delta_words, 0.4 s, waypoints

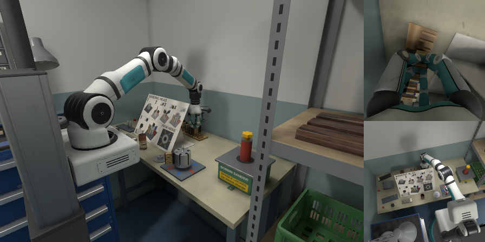R 77 444 1176, 0 100 0, -100 0 -3, 12, tips 0 -16 144, 8 -6 145, 9 11 143, -8 8 145, -16 -1 143. Base. Camera 526, -1 33 95, 100 2 0

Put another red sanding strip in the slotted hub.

R right 24 up 75 near 29 cw 15 close 12t500510495i484512488m491492494r515487488l515496493 B500500500
